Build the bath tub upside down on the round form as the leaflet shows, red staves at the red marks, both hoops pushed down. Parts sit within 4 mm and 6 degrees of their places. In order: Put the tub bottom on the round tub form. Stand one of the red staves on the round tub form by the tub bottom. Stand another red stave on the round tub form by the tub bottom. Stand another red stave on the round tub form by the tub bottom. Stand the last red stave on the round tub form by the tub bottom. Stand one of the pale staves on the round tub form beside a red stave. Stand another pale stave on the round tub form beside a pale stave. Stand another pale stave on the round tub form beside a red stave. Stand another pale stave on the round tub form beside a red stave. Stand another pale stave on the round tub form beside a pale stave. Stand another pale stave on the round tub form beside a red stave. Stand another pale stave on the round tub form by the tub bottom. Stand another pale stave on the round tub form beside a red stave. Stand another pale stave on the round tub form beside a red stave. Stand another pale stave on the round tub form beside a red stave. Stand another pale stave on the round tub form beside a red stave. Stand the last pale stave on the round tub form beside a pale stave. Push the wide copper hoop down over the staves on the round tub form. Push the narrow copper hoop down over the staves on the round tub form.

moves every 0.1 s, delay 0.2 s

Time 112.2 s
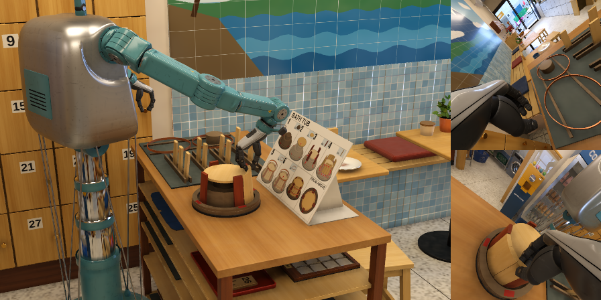C520 R517686719503600502401503487007t515534624i521557625m504556625e483613695 L409675876500600500417500444020t515471625i521436626m504436625e315620861

Rt500498500i500503500m500503500
Rt500496500i500506500m500506500
Rt500498500
hold
hold
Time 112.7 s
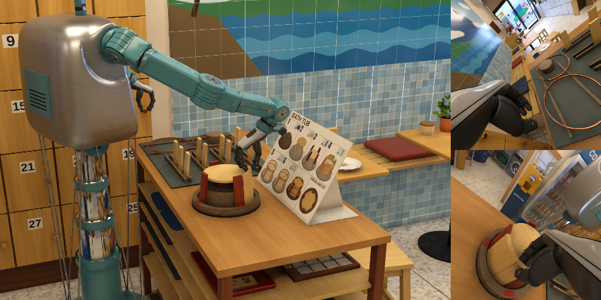C520 R517686720503600502401503487015t515531624i521561625m504561625e483613695 L409675876500600500417500444020t515471625i521436626m504436625e315620861

hold
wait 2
Re498505502
hold
Re496510503
hold
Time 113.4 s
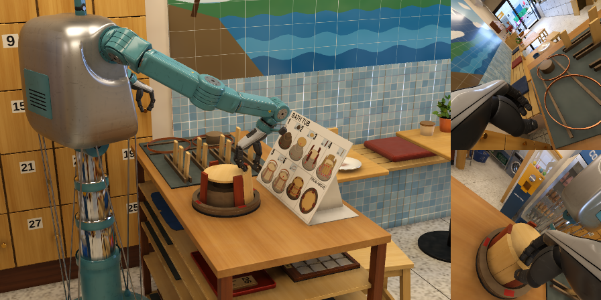C520 R517686720503600502401503487020t515530624i521564625m504564625e482613695 L409675876500600500417500444020t515471625i521436626m504436625e315620861

Re497508502
hold
hold
hold
R500490500t500499500i500501500m500501500
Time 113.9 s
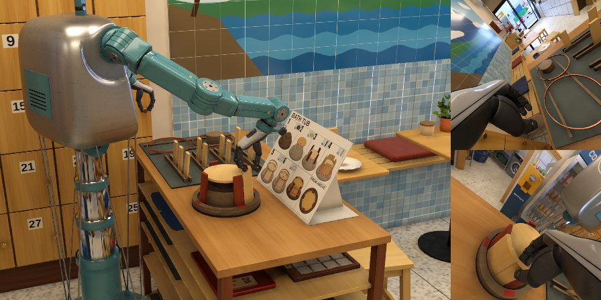C520 R516686719503600502401503487020t515530624i521564625m504564625e480617696 L409675876500600500417500444020t515471625i521436626m504436625e315620861

R500480502500502500500t500495500i500505500m500505500e504488489
R497476511500513500500e505484486
R493478521500526500500e502489486
R490487531500533501500
R489495537500535501500t500499500
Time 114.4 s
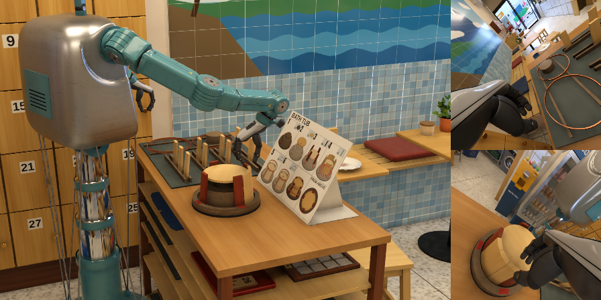C520 R516678723504600501400504499028t515525624i521569625m504569625e482613692 L409675876500600500417500444020t515471625i521436626m504436625e315620861

R490500541500535501500
R491500542501535500500
R493501542501536500500
R495500542501536500500
R497500542501536500500
